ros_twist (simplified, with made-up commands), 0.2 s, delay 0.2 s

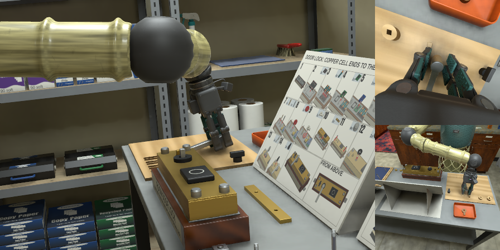R 758 157 35, 24 2 -97, 8 -100 0, 38. Camera 510 -1206 381, 12 97 -21, 99 -14 -8

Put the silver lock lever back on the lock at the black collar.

twist: {linear: {x: 0.000, y: 0.000, z: 0.000}, angular: {x: 0.00, y: 0.00, z: 0.00}}
gripper: {position: 0.000}
